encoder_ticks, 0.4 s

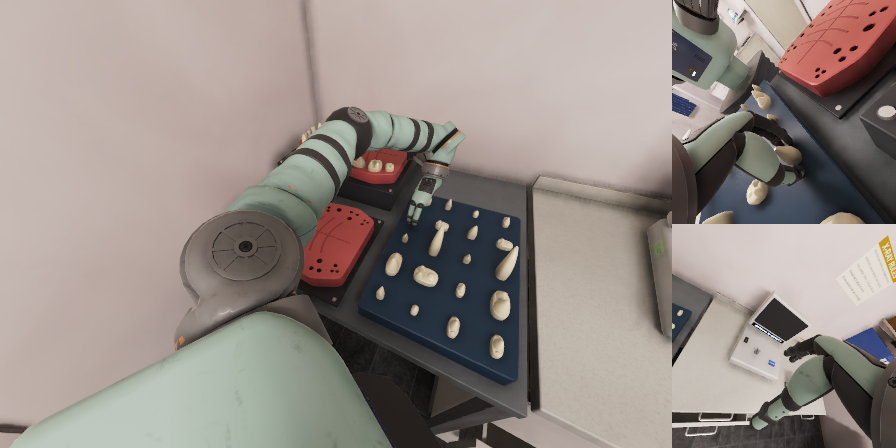R joints 146 67 -91 84 -109 115 -171, 428 -174 489, 0 0 -100, 100 0 0, 81, tips 13 -10 103, 18 89 104, 3 90 105. L joints 83 59 -98 55 -91 124 -7, 475 365 12, 0 0 -100, 87 49 0, 32, tips 13 -16 104, 20 -61 105, 5 -60 105. Torso joints 308. Base. Head 58 44. Camera 68 70 468, 33 62 -71, 85 -52 -5
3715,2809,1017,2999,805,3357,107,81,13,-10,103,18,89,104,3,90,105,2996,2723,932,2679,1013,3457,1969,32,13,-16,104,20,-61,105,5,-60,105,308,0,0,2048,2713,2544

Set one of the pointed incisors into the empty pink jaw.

3716,2808,1016,2999,805,3357,106,81,13,-10,103,18,89,104,3,90,105,2997,2722,931,2676,1013,3458,1967,3,13,-29,102,20,-52,104,5,-53,104,308,0,0,2048,2713,2544
